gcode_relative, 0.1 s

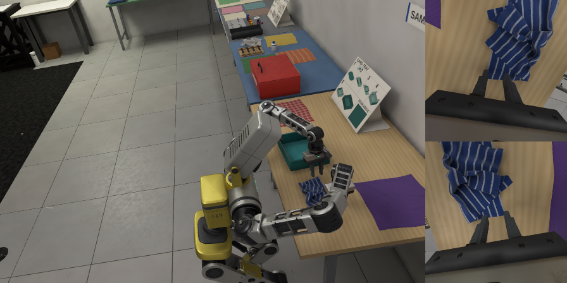R 443 -47 860, -2 17 -98, 99 12 0, 33. L 423 146 857, 2 -17 -98, -99 -15 1, 31. Base. Camera 12 -1025 2006, -4 80 -59, 99 -7 -15

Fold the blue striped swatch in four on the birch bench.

T1 G91 G1 X-0.5 Y0.3 Z-0.4
T2 G91 G1 X0.0 Y0.0 Z0.0 A-0.1 B0.0 C-0.3 S31.3
